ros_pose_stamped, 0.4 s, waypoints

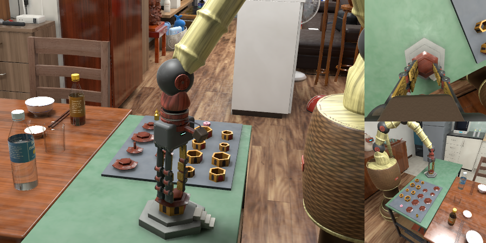R 530 338 91, 0 -1 -100, -50 -87 0, 44. Base. Camera 337 1301 649, 17 -92 -37, -98 -19 2
pose: {position: {x: 0.5305, y: 0.3381, z: 0.0909}, orientation: {x: 0.967, y: -0.256, z: 0.002, w: 0.003}}
gripper: {position: 0.0442}
base: {forward: 0.0000, left: 0.0000, turn_left: 0.000}

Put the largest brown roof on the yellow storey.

pose: {position: {x: 0.5301, y: 0.3380, z: 0.0886}, orientation: {x: 0.967, y: -0.256, z: 0.002, w: 0.003}}
gripper: {position: 0.0544}
base: {forward: 0.0002, left: -0.0003, turn_left: 0.001}
